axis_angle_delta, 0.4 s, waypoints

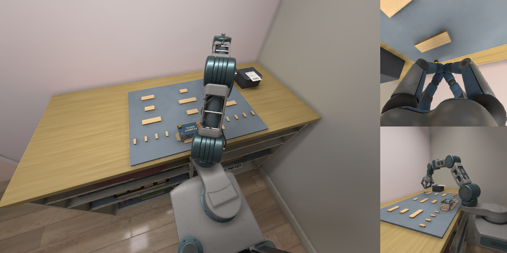R 749 -242 1051, 47 -20 -86, 85 38 38, 1, tips 0 -10 154, 11 0 154, 0 10 153, -11 0 154. Base. Head -17 53. Camera 11 142 1544, 58 -17 -80, -29 -96 0

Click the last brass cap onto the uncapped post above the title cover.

position: 3.2 -2.9 -0.7; rotation: -0.27 -0.46 -0.85 6.1; gripper: 1.1; thumb: 0.0 -0.5 0.3; index: 0.5 0.0 0.4; middle: 0.0 0.7 0.4; ring: -0.5 0.0 0.4
base: 0.0 0.0 0.0
